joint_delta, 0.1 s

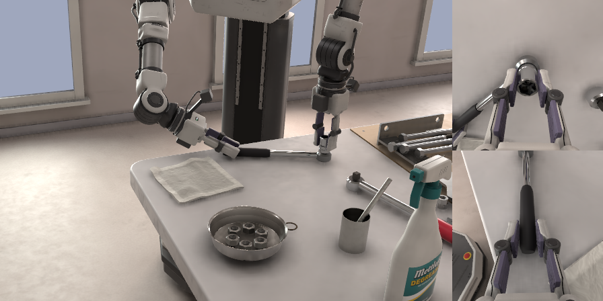R joints 79 -22 29 65 -70 55, 574 181 21, -32 83 -46, 93 36 -1, 22. L joints 123 26 107 -48 -20 0, 494 388 49, 0 0 -100, 40 92 0, 26. Torso joints 640. Camera 1883 668 706, -84 -32 -44, -37 93 4

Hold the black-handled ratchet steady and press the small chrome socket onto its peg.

R494501485493495510478 L480497489508512493490 T499
